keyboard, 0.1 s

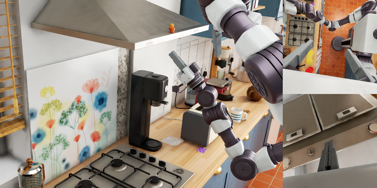R 127 289 1234, -67 -67 32, -43 0 -90, 0. L 271 210 860, 24 90 36, 73 8 -68, 104. Camera 1899, 2 36 93, 100 -5 0

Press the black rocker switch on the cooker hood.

R> a6 r7 w3
